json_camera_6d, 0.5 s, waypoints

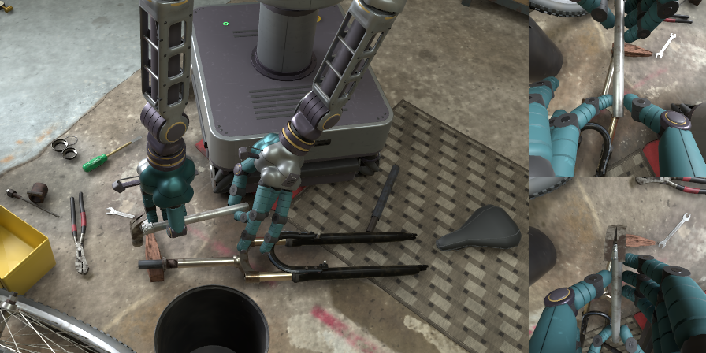R -236 110 1433, -10 65 76, -37 -73 58, 17, tips 0 -26 231, 37 20 234, 0 19 234, -37 18 235. L -66 79 1491, -56 67 48, -36 -73 59, 15, tips 0 24 231, 37 -124 232, 0 -19 233, -37 -125 232. Camera 1402, 7 -64 -76
{"right": {"position": [-0.236, 0.110, 1.433], "rotation": [-0.924, 0.224, -0.309, -0.369, -0.730, 0.575], "gripper": 0.017, "thumb": [0.000, -0.026, 0.231], "index": [0.037, 0.020, 0.234], "middle": [0.000, 0.019, 0.234], "ring": [-0.037, 0.018, 0.235]}, "left": {"position": [-0.066, 0.079, 1.491], "rotation": [-0.744, -0.158, -0.650, -0.359, -0.725, 0.587], "gripper": 0.015, "thumb": [0.000, 0.024, 0.231], "index": [0.037, -0.124, 0.232], "middle": [0.000, -0.019, 0.233], "ring": [-0.037, -0.125, 0.232]}}

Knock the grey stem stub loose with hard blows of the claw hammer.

{"right": {"position": [-0.237, 0.111, 1.432], "rotation": [-0.925, 0.225, -0.308, -0.369, -0.732, 0.573], "gripper": 0.020, "thumb": [0.000, -0.027, 0.231], "index": [0.037, 0.022, 0.235], "middle": [0.000, 0.022, 0.235], "ring": [-0.037, 0.019, 0.235]}, "left": {"position": [-0.065, 0.079, 1.492], "rotation": [-0.745, -0.157, -0.648, -0.357, -0.727, 0.587], "gripper": 0.000, "thumb": [0.000, 0.006, 0.224], "index": [0.037, -0.125, 0.232], "middle": [0.000, 0.008, 0.221], "ring": [-0.037, -0.125, 0.232]}}
